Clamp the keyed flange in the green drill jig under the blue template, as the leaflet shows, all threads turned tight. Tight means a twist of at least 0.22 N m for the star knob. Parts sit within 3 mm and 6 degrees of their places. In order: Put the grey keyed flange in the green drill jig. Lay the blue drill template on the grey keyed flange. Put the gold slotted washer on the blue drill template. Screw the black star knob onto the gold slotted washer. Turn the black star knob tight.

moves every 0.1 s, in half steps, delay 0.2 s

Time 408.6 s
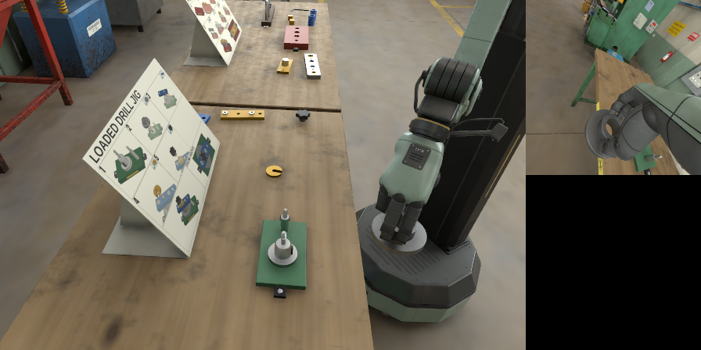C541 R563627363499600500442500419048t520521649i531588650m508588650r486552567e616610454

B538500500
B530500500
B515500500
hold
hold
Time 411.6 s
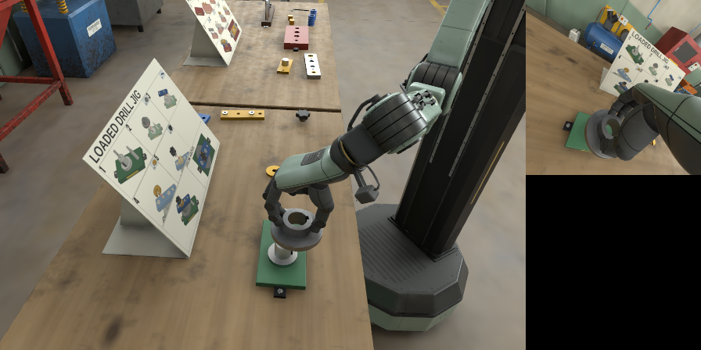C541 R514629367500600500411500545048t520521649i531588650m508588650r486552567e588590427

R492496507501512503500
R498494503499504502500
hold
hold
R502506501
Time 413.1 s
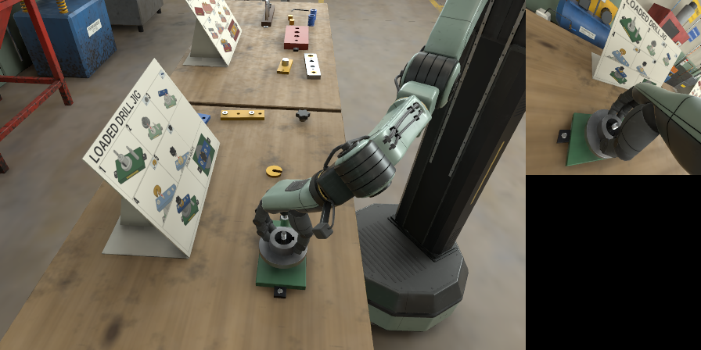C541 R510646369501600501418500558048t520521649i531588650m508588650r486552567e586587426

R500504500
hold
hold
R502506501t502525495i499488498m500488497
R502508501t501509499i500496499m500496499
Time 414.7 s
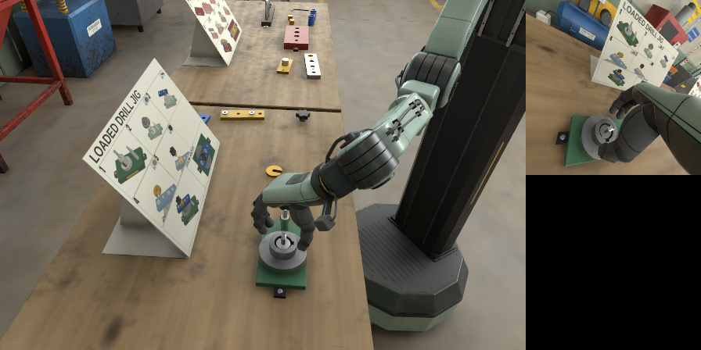C541 R510638369500600500418500558072t519510649i531602650m508601650r486549575e586587425

hold
hold
hold
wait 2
R498500499
hold
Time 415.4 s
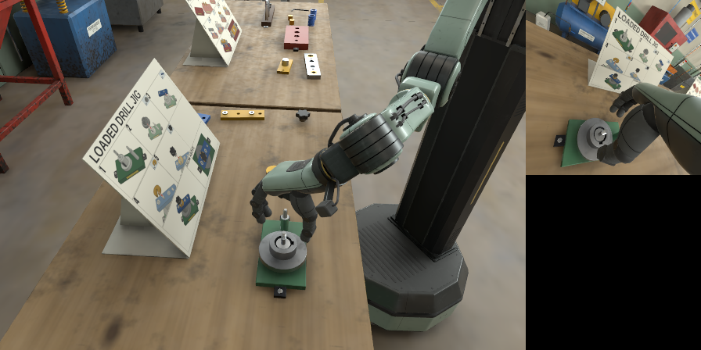C541 R510634369500600500418500558075t519509649i531603650m509603650r486548579e586586425

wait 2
Rt500499500i500504500m500501500
Rt500486500i499518496m499510498r500500507
Rt500468494i498529491m499527493r498511531
Rt500457484i497538484m498537487r497553553
Rt501464480i497533482m497540480r495595538
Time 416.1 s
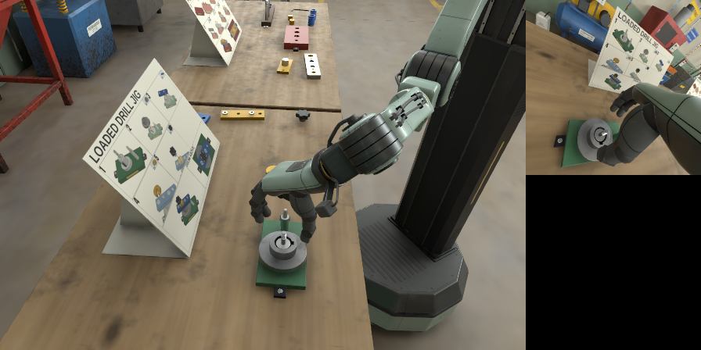C541 R510634369500600500418500558093t519500649i530614648m508609649r486548584e585586425

Rt499480484m498526484r499587512
Rt500492490i499511491m499514490r502555489
Rr502520491
Ri500502498m500501499r501509494
R509498512t500503502i500495504m500496504r501497504
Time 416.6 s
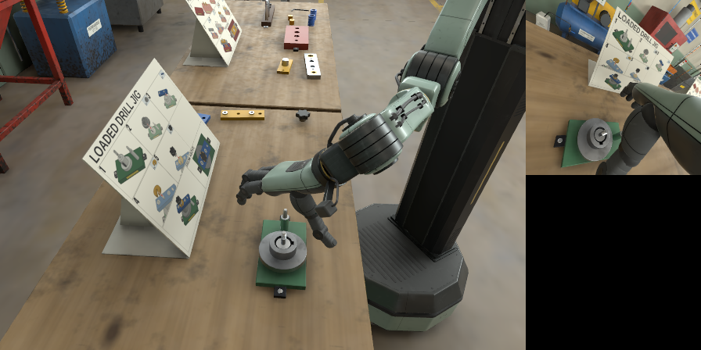C541 R510634369500600500418500558115t519457627i527654627m505655627r483650627e585586425

R523496536t500506504i500495505m500495505r500496505
R531496559500498500500t500505505m500495505r500495505
R523492577500496500500t500504506i500496504m500495505r500496503
R513492590500494500500t500503505i500496504m500496504
R501492604501494498500t500505502i500496502m500497501
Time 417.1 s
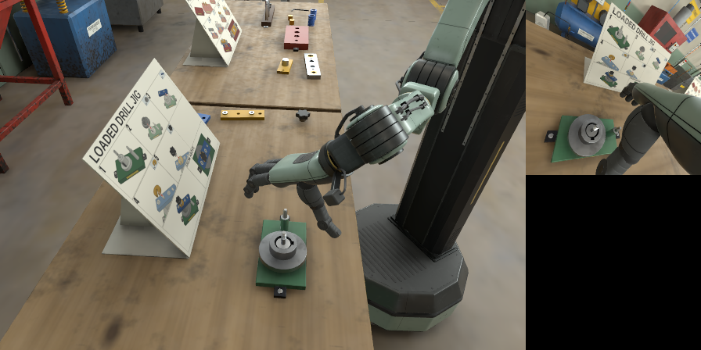C541 R515633378500600500418500557115t519462631i527650631m505650632r484650629e591598435

R486490621501494498500t500501500i500499501m500499501
R471486628501492498500t500502501i500499501m500498501
R464486629503492499500t500507504i500495503m500496502
R456488627502492501500t500498500i500500501m499500500
R450490624502492501500t500497499m500502499
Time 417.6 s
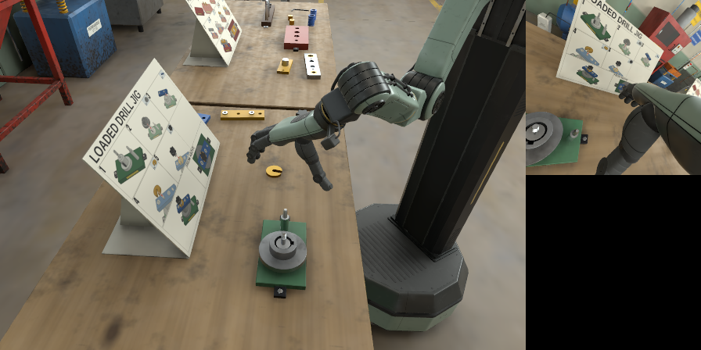C541 R512630409500600499414501551115t520466635i527646634m505646636r484647631e593611455

R447490622503492499500
R443492620502492501500
R441496620502492501500
R439500619500492500500
R436502616499492502500
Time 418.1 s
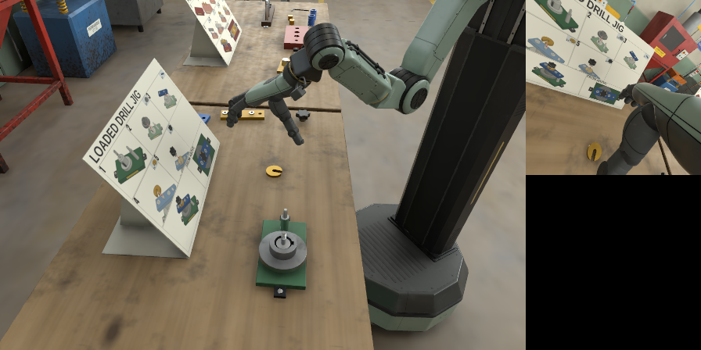C541 R497627443501600500410501543115t520465635i527647635m505647635r484647631e590614471

R433506614501492503500
R431514613502492501500
R429520609501492503500
R424524606501492503500
R419530601501492503500
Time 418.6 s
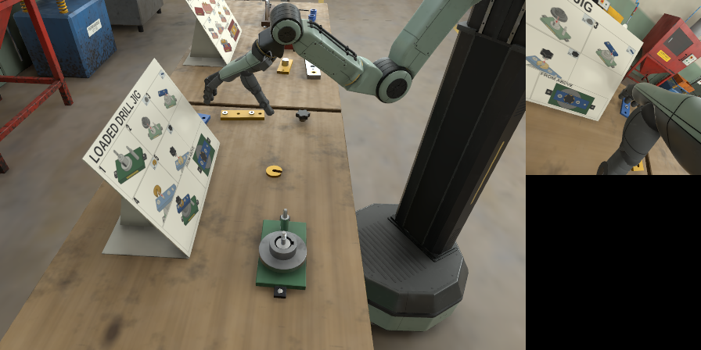C541 R479629474501600500406501535115t520465635i527647635m505647635r484647631e581612484

R418538591501492503500
R416544579501494503500
R418542564501494503500
R425538543
R431534528500498504500
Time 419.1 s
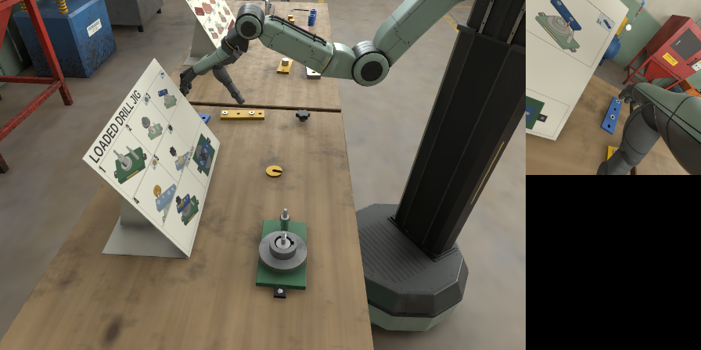C541 R457639500502600500404502528115t520465635i527647635m505647635r484647631e567603494

R437530515500498504500
R441524503501498503500
R456516496
R481506494
R497502494
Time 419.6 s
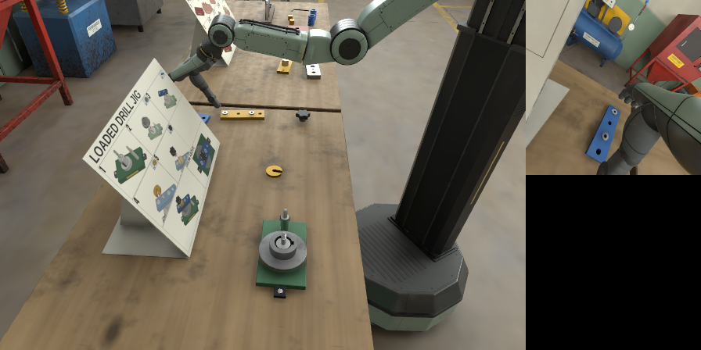C541 R439647506502600500403502525115t520465635i527647635m505647635r484647631e554590497

hold
hold
hold
hold
R498500499
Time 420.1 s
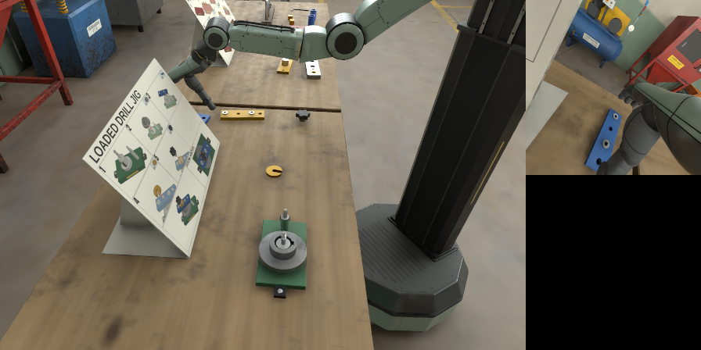C541 R438648505500600500403500525115t520465635i527647635m505647635r484647631e554590497

R498500499
hold
hold
R500514509501500503500
R501530519501502503500
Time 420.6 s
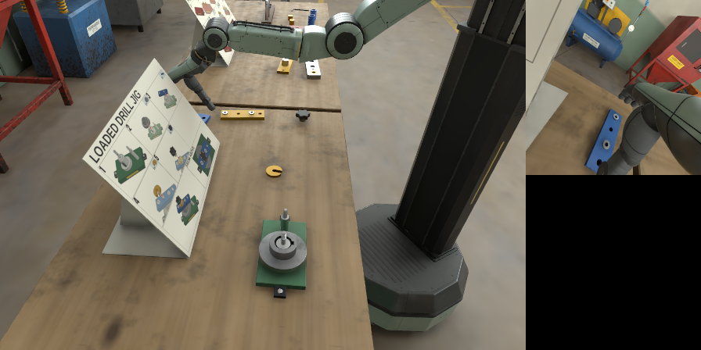C541 R438648505500600500403500525115t520465635i527647635m505647635r484647631e554590497

R501542519501502503500
R499544513
R501538507
R499526502
R500514500
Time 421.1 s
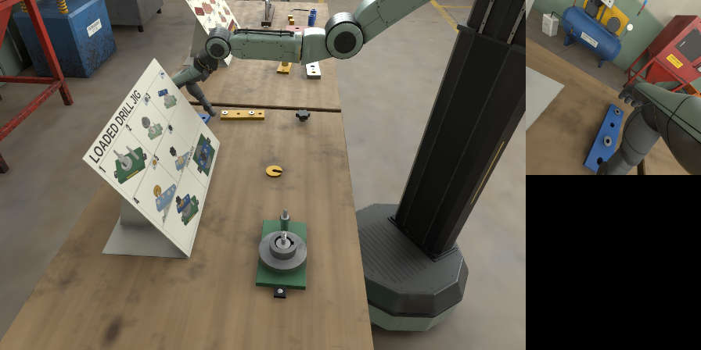C541 R437658509499600500403499526115t520465635i527647635m505647635r484647631e554590498

hold
hold
hold
hold
hold
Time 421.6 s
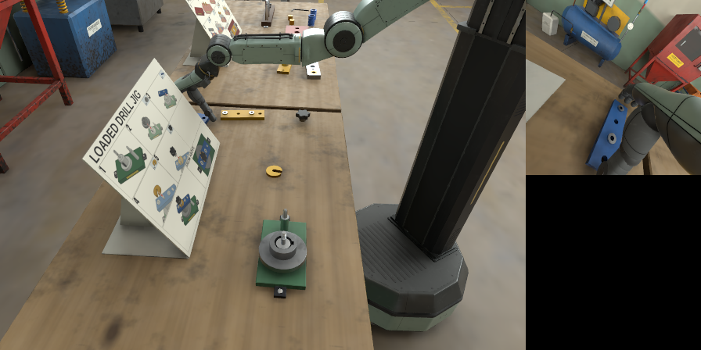C541 R437660509498600501403498526115t520465635i527647635m505647635r484647631e553589499

hold
hold
R502498501
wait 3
Rt500504502i500495504m500497503r500497503
Rt500508504i500491507m500493506r500493506
Rt500510506i501488508m500490508r500490508
Rt500509506i501493505m500489508r500489508
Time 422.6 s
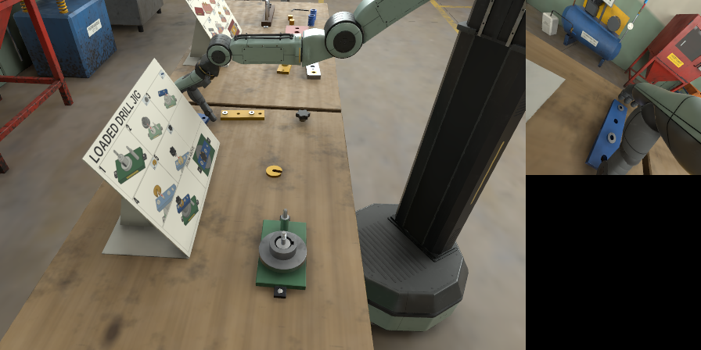C541 R438660509498600501403498526115t520468636i527642639m505644638r484644634e554590499

Ri500493504m500494504r500494504
Rt500499500i500499500r500495503
R501502498t500500499i500493503m500496500r500495503
Rt500511503i500486504m500493500
Rt501522507i499481506m500490502
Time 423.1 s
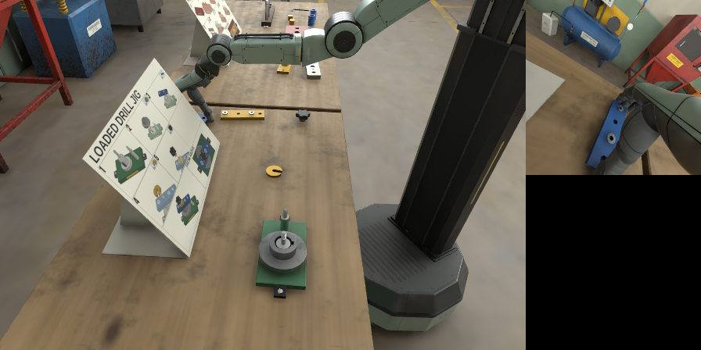C541 R437660509498600501403498526115t520474641i527636643m505636644r484633642e554590499

Ri499484504
Rt501528507i500479507m500487504r500498501
Rm500487504r500495502
Rt501528506i500478507
Rt500526506
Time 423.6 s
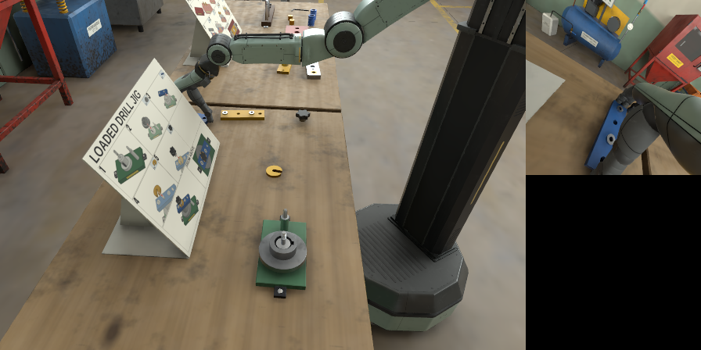C541 R438659509498600501403498526115t520477642i527634644m505634646r484628645e554590498

Rt500523505i499479507m500487503
R500494500t499519504i499481506m500488503
R503476499t499517504i500482506m500489503
R511458497500498500500t498512502i500483505m500489502
R526442492500494500500t497509501i500485505m500490502
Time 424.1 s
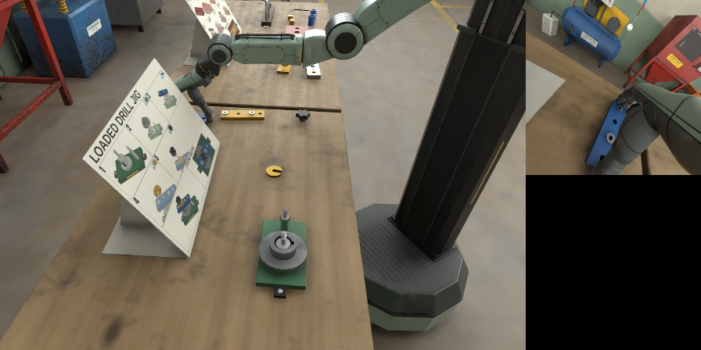C541 R438658509498600501403498526115t521478643i527635644m505635646r484625646e555591498

R540436486500490500500t497507501i500486505m500491502
R548438481500488500500t497506501i500487505
R555446476498484499500t497508502i500486505m500490502
R561452470498482499500
R571450464498478499500i500487504m500492501
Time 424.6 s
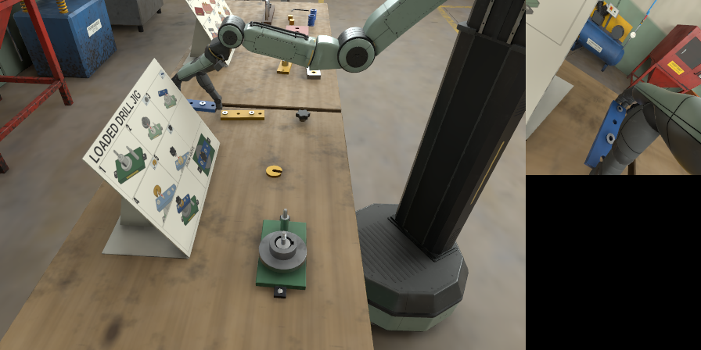C541 R449644505497600501401497516115t520477642i528635645m505635647r484625646e566602497

R581450454499474497500
R589452445501472498500t498508501i500489504
R592456435501468498500t498509502i500488504
R592462428499466497500t498511503i500487505
R592468423498464496500t498512503i499486505m500491502
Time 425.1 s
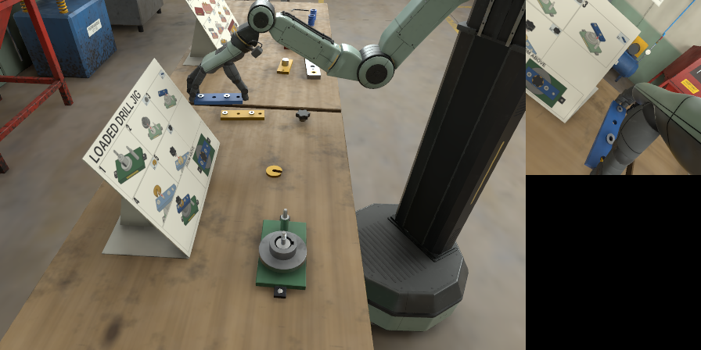C541 R472633492497600501400497492115t520477642i528635645m506635646r484625646e581612495

R589474420499462497500
R585478415499462497500t498509502i499486505
R582482409499462497500t499507501i500487504
R579486405498460499500t498506501i500488504m500491501
R574490402497460498500m500492501
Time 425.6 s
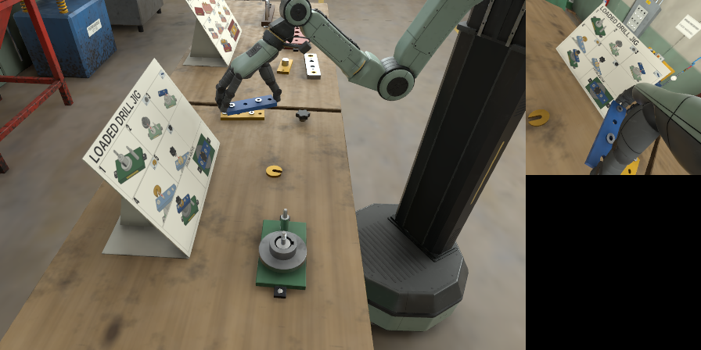C541 R496627469497600500409498458115t520478642i527635645m505635646r484625646e594618490

R572494398498460496500t498509502i500488504
R567498395499460497500t498512503i500487505m500492502
R561502392498460499500t499513504i499486505
R556504389498460499500t499512503m500491502
R550506388498460499500t499510502i499486505
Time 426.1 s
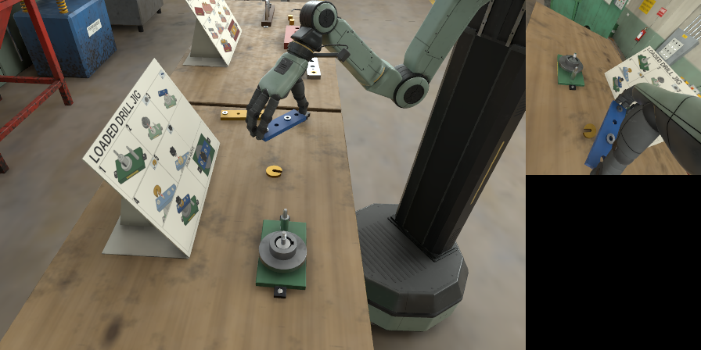C541 R514627442498600499431498428115t520478642i528635645m506636646r484625646e601621484

R543506384498460499500t498507501i500487504m500492501
R535508382498462499500t498505500i500488504
R524508380496462500500i500489504
R514508379496462500500t498509502i500488504
R498508379497466501500t498514504i500486505m500492502
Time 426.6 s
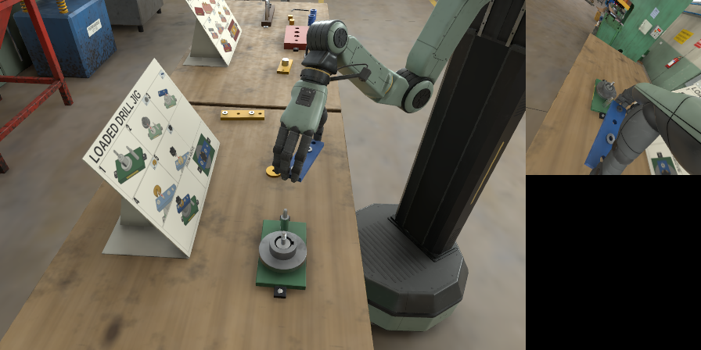C541 R525631410499600499462499408115t520477641i528634645m506635646r484625646e598618475

R479508380497470501500t498515504i499485505m500491501
R462508389497476501500
R450504405496482500500t498511502i499485505
R447502424495488501500t498509502i500485505
R453498446496492502500t498508501i500486505
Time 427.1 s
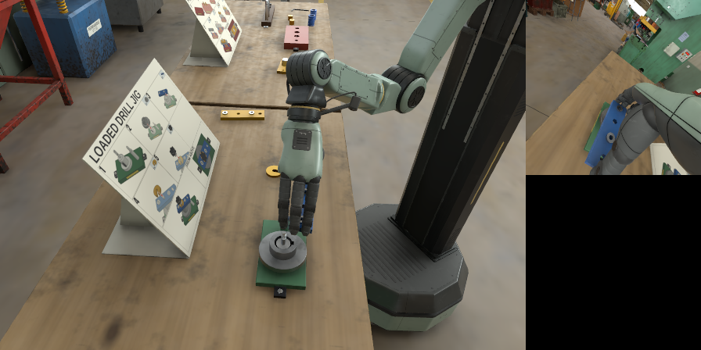C541 R519635380501600500487500401115t520479643i527636644m505636646r484625646e583607458

R466496467
R481494485t498509502i500485505m500490502
R495492497496500502500t498511502
Rt498512503i499484505
hold
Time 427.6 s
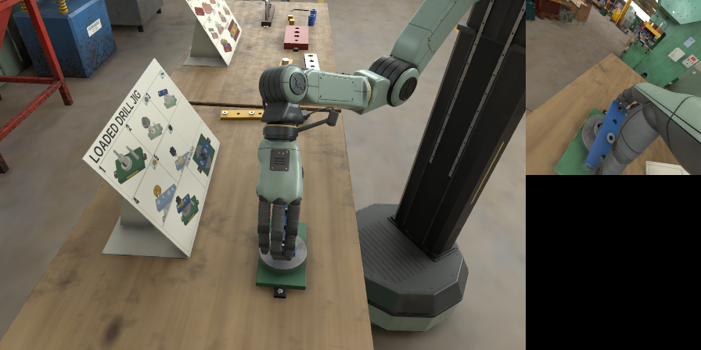C541 R511635372500600498491498400115t520478642i528635645m506636646r484625646e576600452

R500496500
Rt498513503
R499498502499500497500
R498502503499500495500t498511502i500485505m501490502
R499504502
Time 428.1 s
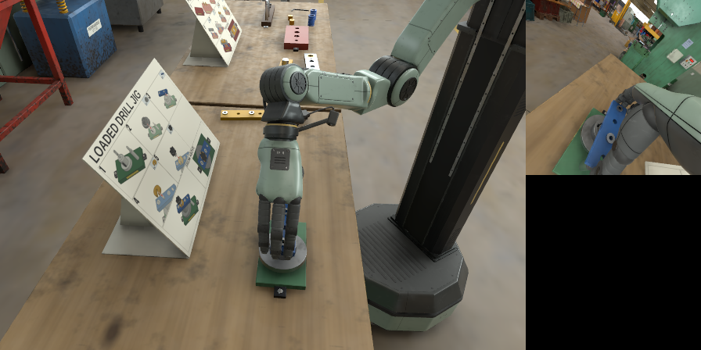C541 R511636372500600497491498400115t520479643i527636644m505636646r484625646e576600453

R500504500t497509501i500486505
R502506501m500490502
R502508501i499485505
R502510501t498512503i499484506
R502514501t499513503i499483506m500489502
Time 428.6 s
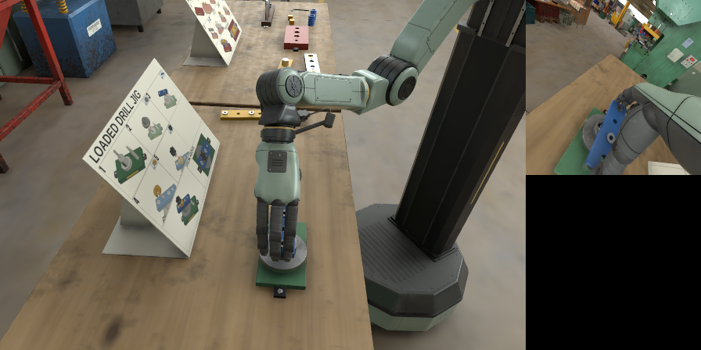C541 R511637372502600497491497400115t519479642i528636644m506636646r484625646e576600453

R498498499500500500500
R500498500t499512503i500484505m500490502
hold
hold
hold
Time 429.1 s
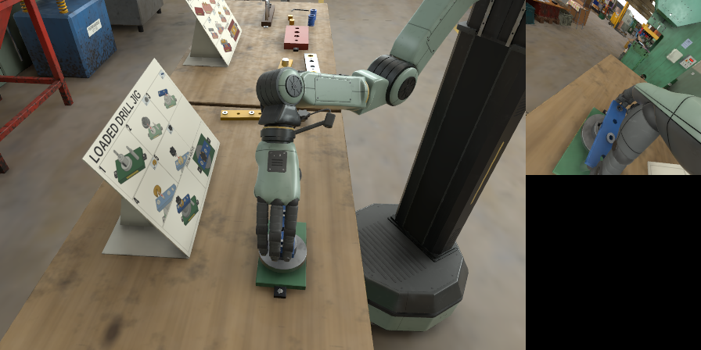C541 R511637372502600496491496400115t520479643i528636644m506636646r484625646e576600453

hold
R502498501501500498500
R502490501t498510502
R502484501
R500484500t498509502i499485506
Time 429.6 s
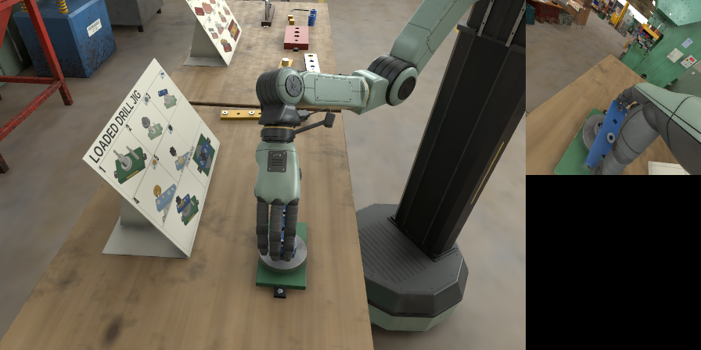C541 R511637372503600497491497400115t520479643i528636644m506636646r484625646e576600453

Ri499485505
Rt498508501m500491502
Rt498507501i500487505m500492502
Rt498507501
Rt498509502i500486505m500492501
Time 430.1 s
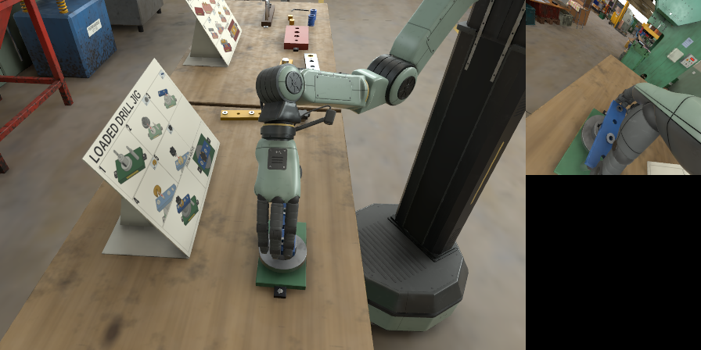C541 R511636372503600497491497400115t520478642i528635645m506636646r484625646e576600453

R501492503
Rt498508502i499487504
Ri499488504
Rt499509502i499487504
Rt499511503i500486505
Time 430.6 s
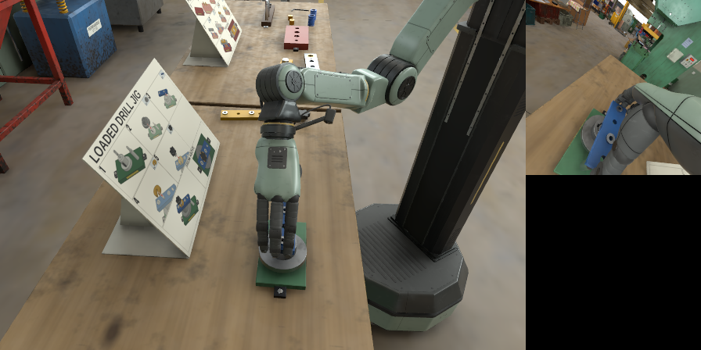C541 R511635372502600497491497400115t520477642i527635645m506635646r484625646e576600453

Rt499512503
R502498501t499513503m500491502
R502502501501500498500t499511502i499485505
R501504498t498509502i499485505
R500504500t498508501i499486505m500491502
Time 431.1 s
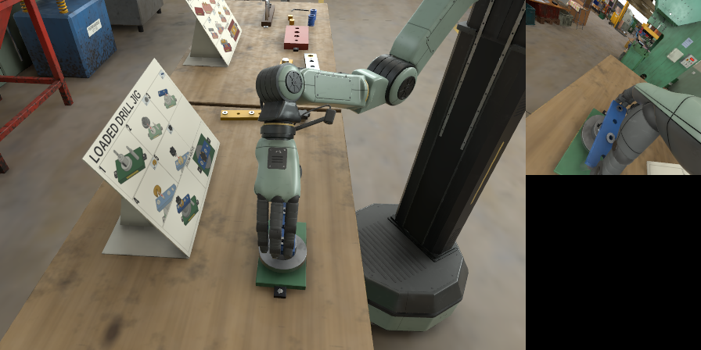C541 R511636372503600497491497400115t520479643i528636644m506636646r484625646e575600453

R502506501
R502506501t498508501
R502510501t498509502i500486505
R502514501
R498498499500500500500t498511503i500485505m501491502
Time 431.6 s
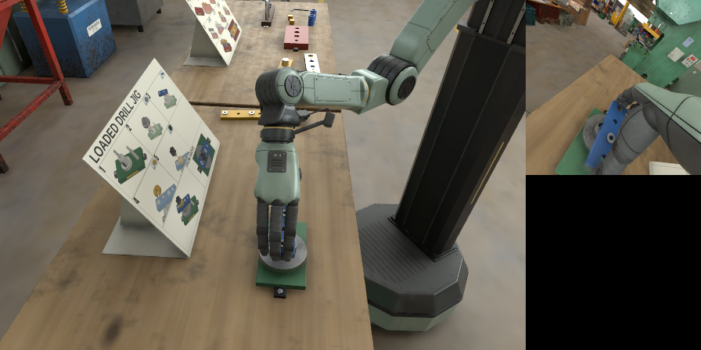C541 R511637372503600497491497400115t520478642i527636644m505636646r484625646e576600453

R500498500
hold
hold
hold
hold
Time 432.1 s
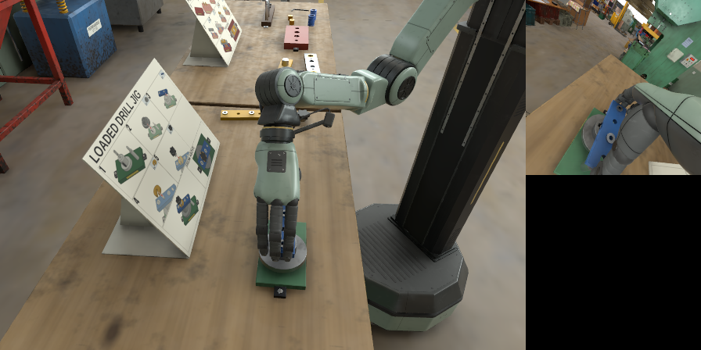C541 R511637372503600496491497401115t519479643i528636644m506636646r484625646e576600453

R502498501501500498500
R502490501t499509502i499486505
R502484501
R500484500
Rt499508501m500492501
hold
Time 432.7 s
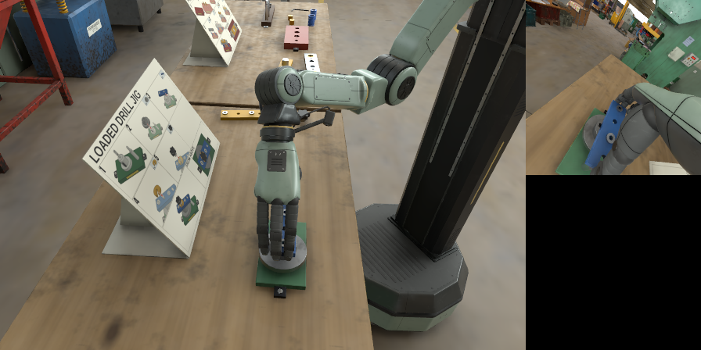C541 R511636372504600497491497400115t520479643i528636644m506636646r484625646e575600453

Ri499487504
Rt499511503i499485505m500491502
R499498502t499513503i499484505
R498500503t499515504i499483506m500490502
R499504502
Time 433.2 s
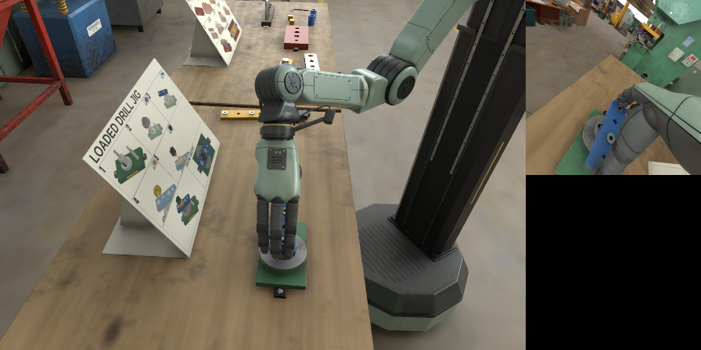C541 R511636372504600497491497400115t520478642i527635644m506636646r484625646e575599453

R500506500t499513503
R500506500t499512502i500484505
R500506500t498510502i500485505m500492501
R500512500t497508501i500486504
R500514500i499486505
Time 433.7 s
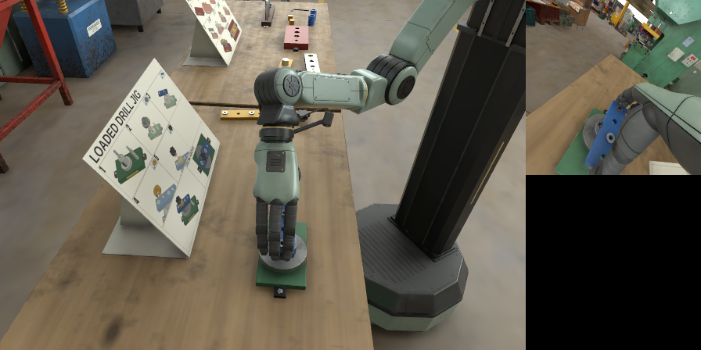C541 R511637372504600497491497400115t521479643i528636644m506636646r484625646e575600453

R500512500t497510502i499485505m500491502
R500504500t498515504i499483506m500490502
R499504502t498516504i499482506
R500506500
R500506500t498514503i499484506
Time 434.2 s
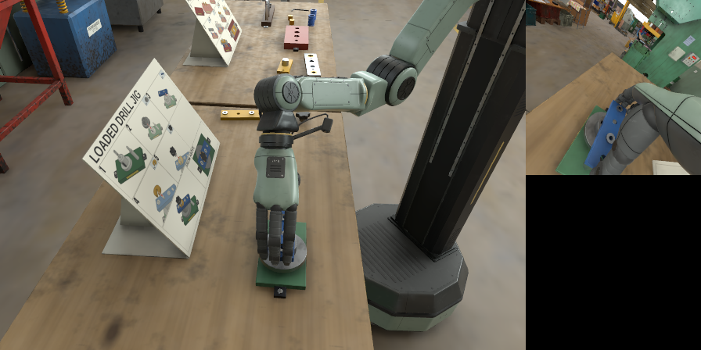C541 R511641372504600497491497400115t520478643i528635644m506636646r484625646e576600453

R500506500t498511502i500485505m500491502
R500504500t498510502i500486505m500492502
R500504500t497507501i500487505
R500506500t497506500i499487504m500492501
R500506500t497504500i499488504m500493501
